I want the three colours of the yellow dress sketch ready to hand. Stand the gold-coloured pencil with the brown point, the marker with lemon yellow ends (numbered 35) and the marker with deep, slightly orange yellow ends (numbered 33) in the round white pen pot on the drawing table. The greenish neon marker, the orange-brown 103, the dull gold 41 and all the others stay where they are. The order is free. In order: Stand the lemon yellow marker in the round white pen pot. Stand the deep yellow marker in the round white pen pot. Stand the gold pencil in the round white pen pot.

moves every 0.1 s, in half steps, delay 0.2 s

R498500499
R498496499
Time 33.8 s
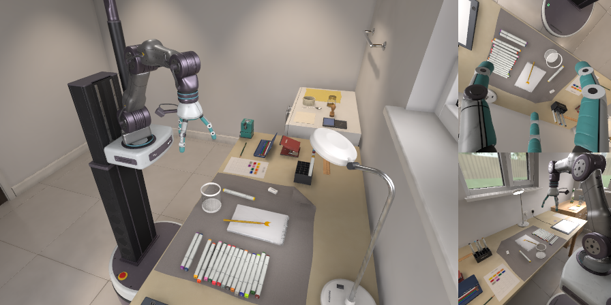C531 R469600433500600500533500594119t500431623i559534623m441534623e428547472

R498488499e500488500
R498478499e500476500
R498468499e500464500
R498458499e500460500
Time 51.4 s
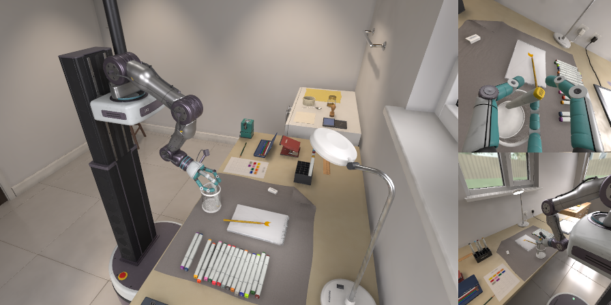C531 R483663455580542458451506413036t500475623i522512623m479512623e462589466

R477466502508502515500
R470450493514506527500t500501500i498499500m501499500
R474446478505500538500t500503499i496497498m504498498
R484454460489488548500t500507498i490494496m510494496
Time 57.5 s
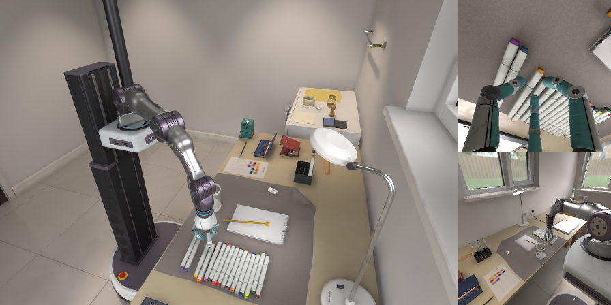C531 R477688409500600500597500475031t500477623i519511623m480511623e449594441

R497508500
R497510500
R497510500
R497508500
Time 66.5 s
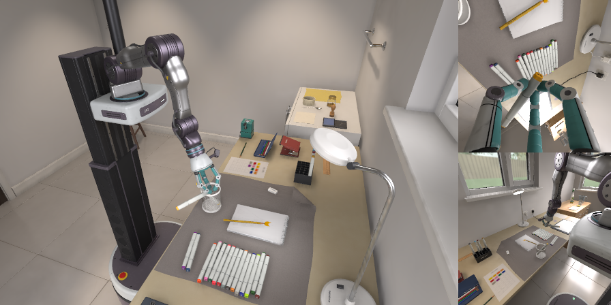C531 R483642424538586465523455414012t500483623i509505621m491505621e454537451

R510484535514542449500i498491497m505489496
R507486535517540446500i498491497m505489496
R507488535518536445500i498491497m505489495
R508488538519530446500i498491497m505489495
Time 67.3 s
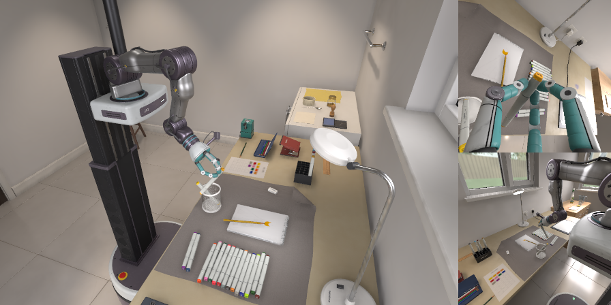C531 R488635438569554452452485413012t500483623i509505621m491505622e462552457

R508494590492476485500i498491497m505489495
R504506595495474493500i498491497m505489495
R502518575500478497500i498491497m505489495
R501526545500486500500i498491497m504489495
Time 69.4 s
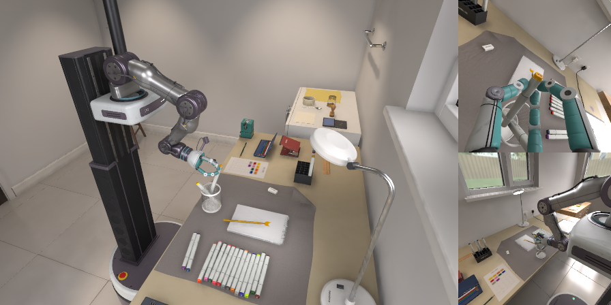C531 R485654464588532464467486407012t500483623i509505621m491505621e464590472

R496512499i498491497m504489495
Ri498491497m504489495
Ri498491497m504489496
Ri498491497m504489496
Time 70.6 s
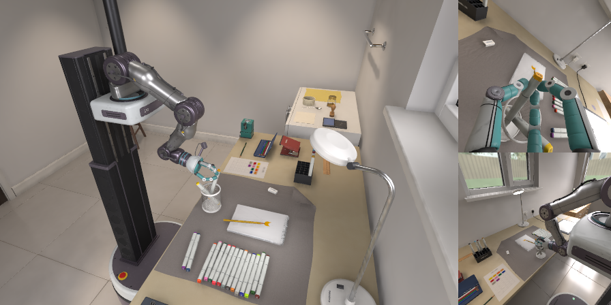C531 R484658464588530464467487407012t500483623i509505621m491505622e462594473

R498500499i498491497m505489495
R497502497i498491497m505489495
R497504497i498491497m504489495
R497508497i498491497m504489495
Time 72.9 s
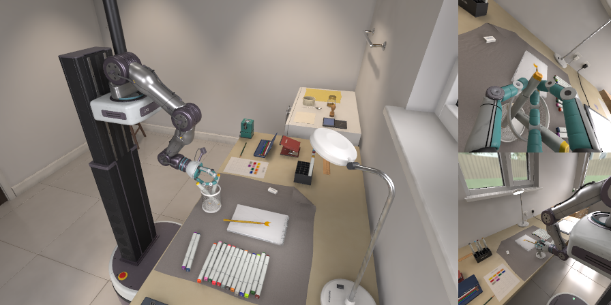C531 R483664464589528464466487407015t500480624i510506621m490506622e459600474

hold
hold
Rt500501500i503502501m497502501
R498492499i504502501m496502501
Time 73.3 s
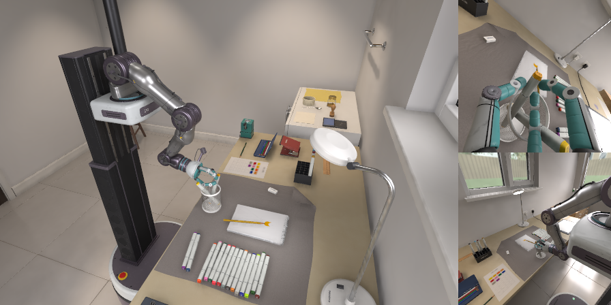C531 R483664464589528464466487407019t500479623i512507621m488507622e459600474

R498480499500500503500i504502501m496503501
R500470497505500512500i503502501
R501468496512500529500m498501501
R503466497518500541500i502501501
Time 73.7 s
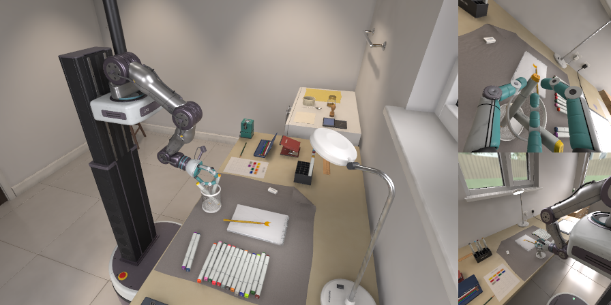C531 R483660464587535465467487406025t500480623i516509622m484509623e462595473

R503466497517500545500
R501470496516500543500
R500474497516500540500
R501474498514500536500
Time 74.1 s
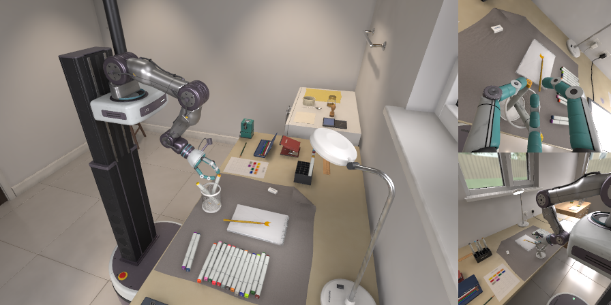C531 R483654464571564471471489405027t500480623i517510623m483510623e469572470

R501476498514500533500
R500478497511500530500t500490500i509505500m491505500
R500480497509500526500t500478500i520511500m480511500
R500482497509500521500t500478500i519511500m480511500
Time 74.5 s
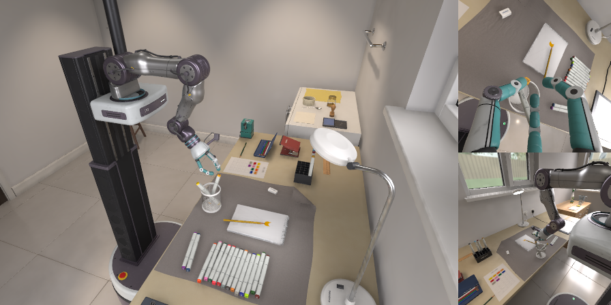C531 R483650464556580477473491404029t500478623i519511623m482511623e469552470

R500482497506500515500i514508500
R498486499505500509500
R498492499
hold
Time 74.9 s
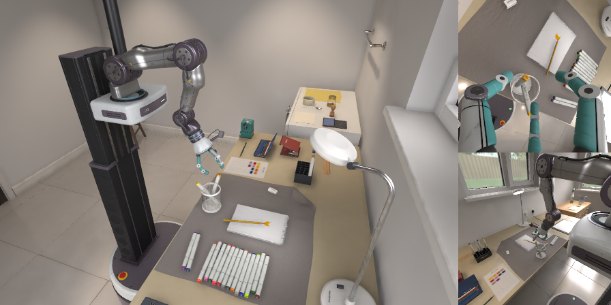C531 R483647464546587481474493404072t500457623i537521623m463521624e467542470

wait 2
Rt500496501i503502501m497502501
Rt500489502i510506502m490506502
Rt500481501i517510501m483510501
Rt500482500i518510499m482510499
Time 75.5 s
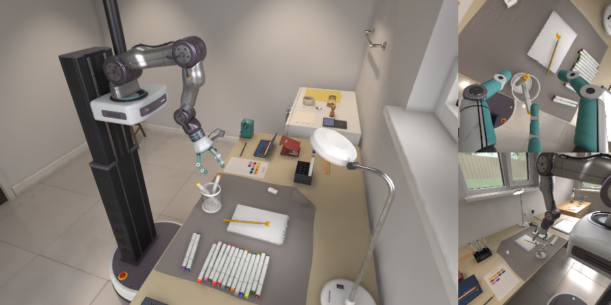C531 R483647464546587481474493404081t500452624i541524624m459524624e467542471

R498500499500500500500t500486499i513508498m487508498
Rt500492498
hold
hold
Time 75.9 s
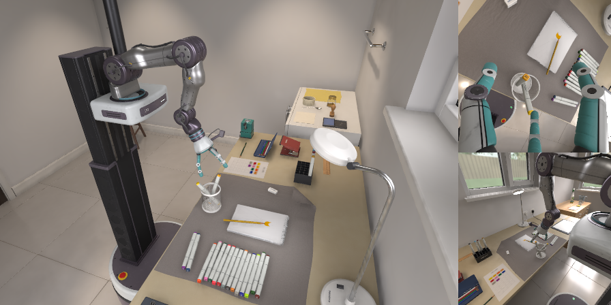C531 R483647464546587481474493404119t500433624i559534624m441534624e467542471

R505494488496492505500t500503500i496498500m504498500
R514492478491482511500t500513500i490494500m510494500
R520492470482460519500
R520494467474436528500t500510499i491495499m509495499
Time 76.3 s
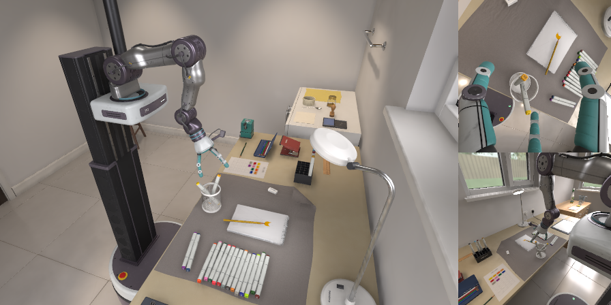C531 R485646462544588481480489403114t500436624i555532624m445532624e466540470

R520496467472422534500t500506499i491495499m508495499
R520500467473414535500t500505500i491495500m509495500
R519504469475410533500t500505500i490494499m510494499
R517506467479408532500t500506500i489494495m510494496
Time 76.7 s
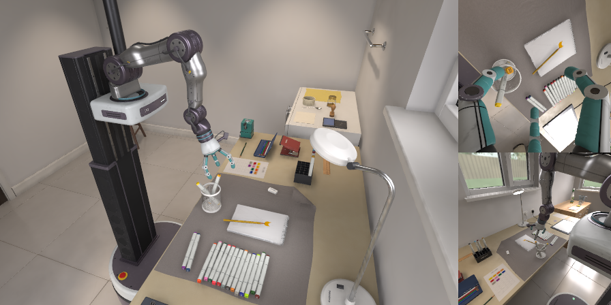C531 R490646455530594485545472415087t500448623i542524623m457525623e464536467

R516508469483406530500t500507500i490494493m510494493
R516512469486406530500t500508499i488493489m512493489
R514514470490404528500t500508497i490494492m510494491
R514516470494402526500t500508494i490494494m510494494
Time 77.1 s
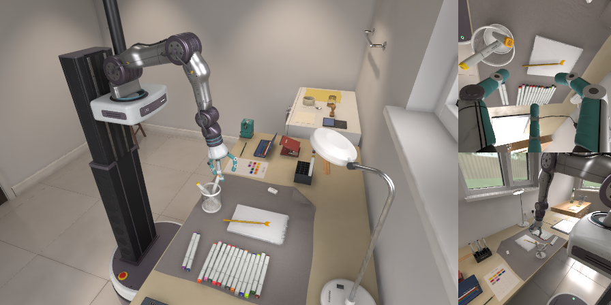C531 R493648449519598490589478460064t500455623i530518616m469518617e464540465

R513518472496402523500t500509492i491495498m509495498
R512520473499402520500t500512491i495497499m505497499
R511522475501402517500t500510494i496498500m505497500
R509524476503400515500t500508496
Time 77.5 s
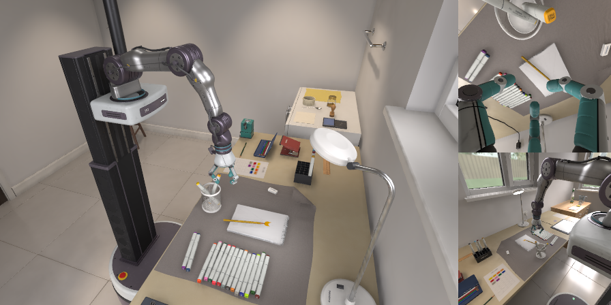C531 R496653443505600497592497538038t500469613i520511611m480512611e465548462

R508526478501400508500t500506499m502499500
R507528480500400503500t500505500
R507532482500408500500t500505500
R506536484498420499500t500504499i498499499m502499499
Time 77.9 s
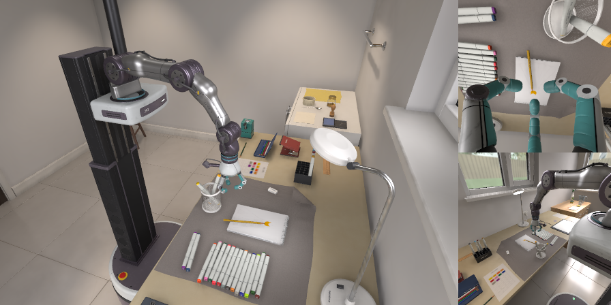C531 R498658439500600500551500586030t500476611i518510611m482510611e465560459

R503536490498448499500t500505498i494497497m506496497
R501530493500478500500t500501499i497498499m503499499
R500518497500494500500t500500501i501501501m499501501
hold
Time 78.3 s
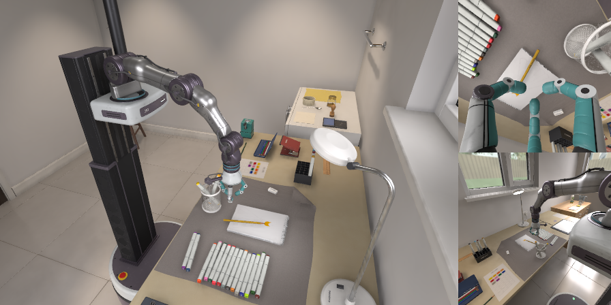C531 R500666437500600500514500599021t500481610i515508609m486508610e463571459

hold
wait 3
R497498500
hold
hold
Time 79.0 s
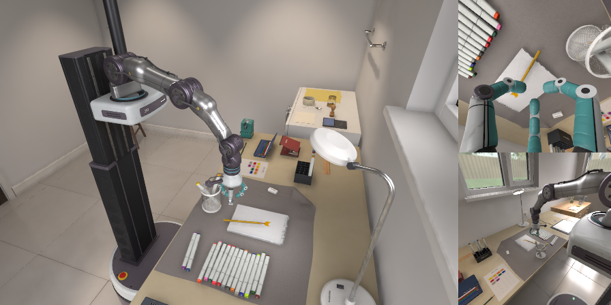C531 R500667437500600500513500599027t500480611i517510611m483510611e463572459

hold
R498502499
R498514499e500514500
R497530500e500530500
R497544500e500544500
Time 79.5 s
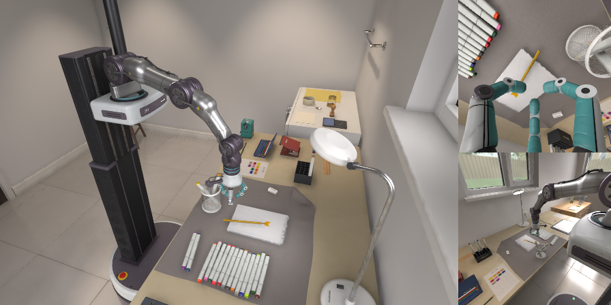C531 R500667437500600500513500599027t500480611i517510611m483510611e463573459

R500552500e499554502
R498554499e499556502
R498546499e500546500
R497544500e500544500
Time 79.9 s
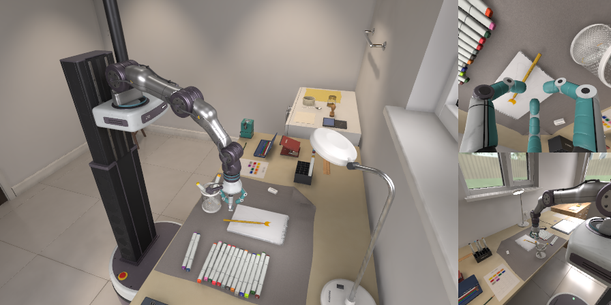C531 R500678437500600500513500599027t500480611i517510611m483510611e463584459

R497542500e500542500
R498536499e501536498
R498524499e501522498
hold
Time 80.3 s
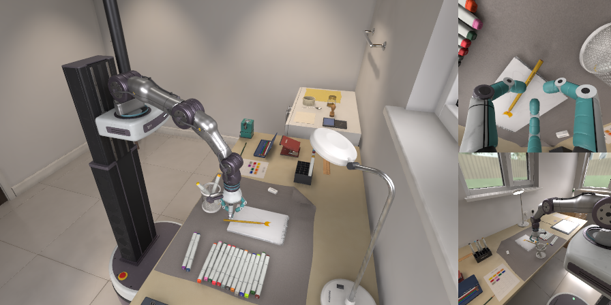C531 R499688437500600500513500599027t500480611i517510611m483510611e463593459

hold
hold
hold
hold
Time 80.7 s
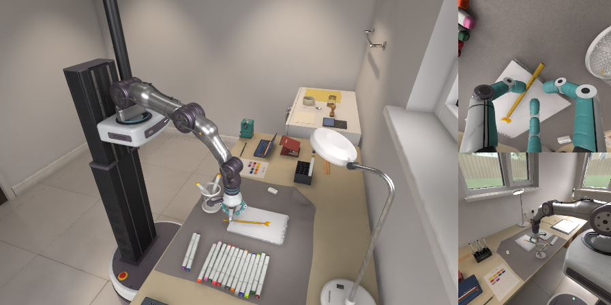C531 R499689437500600500513500599027t500480611i517510611m483510611e463594459

hold
R498504499
R498508499
R497510497500498500500
R497510497
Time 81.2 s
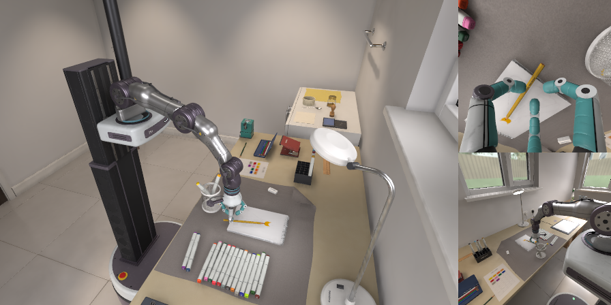C531 R500690437500600500513500599027t500480611i517510611m483510611e463595459

R498510496
R498510499
R497510500
R497510500
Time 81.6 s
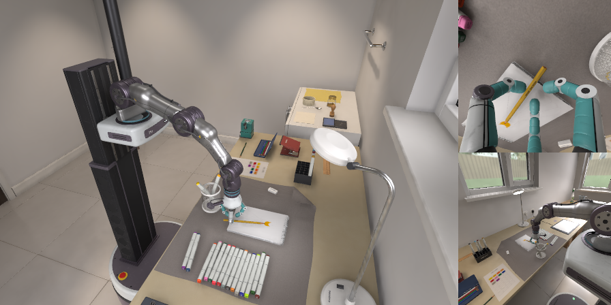C531 R499692436500600500513500599027t500480611i517510611m483510611e463599459

R498510499
R498510499
R498510499
R497510500
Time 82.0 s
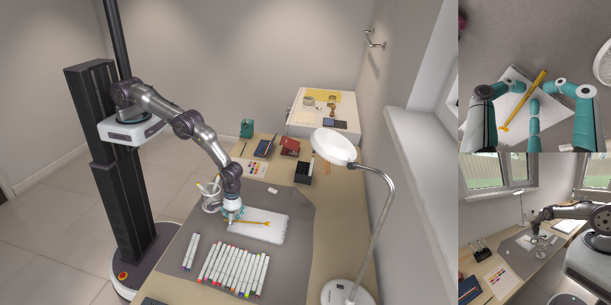C531 R499695436500600500513500599027t500480611i517510611m483510611e462602460

R496510502
R497498500
hold
Rm499501501
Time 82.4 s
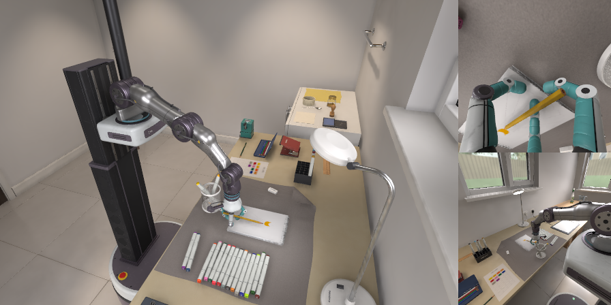C531 R499696436500600500513500599027t500480610i517510611m483510610e462603460

hold
hold
hold
hold
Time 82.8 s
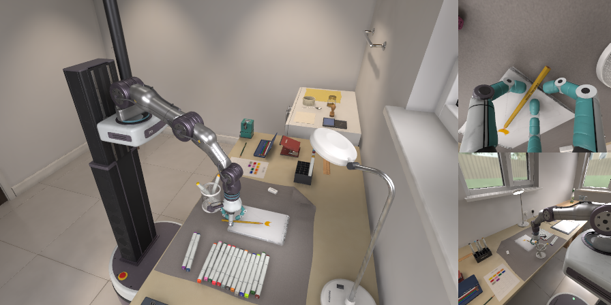C531 R499695436500600500513500599027t500480611i517510611m482510611e462602460

R499498502t500505500i496497500m504498500
hold
R497498500
Rt500504500i495497500m504497500
Rt500503500m504498500
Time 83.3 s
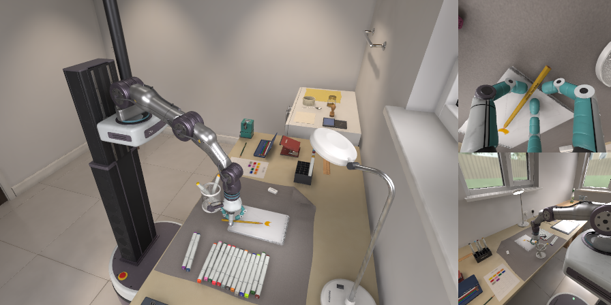C531 R499695436500600500513500599019t500484611i514508611m485508611e462602460

Rt500504500i496497500m504498500
Rt500504500i496498500m504497500
Rt500504500m504498500
Rt500500498i498499498m502499498
